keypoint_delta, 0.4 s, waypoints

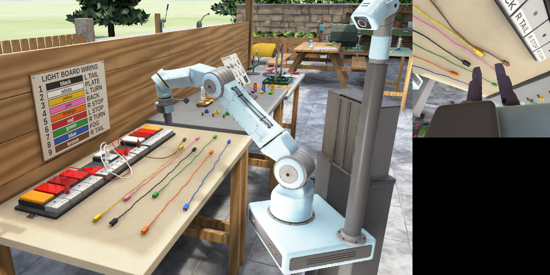R -165 488 1575, 11 99 7, -57 0 82, 22. Base. Camera 1460, 0 33 94, 100 0 0

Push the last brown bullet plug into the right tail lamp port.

R518529510543480570524480551 B500500500
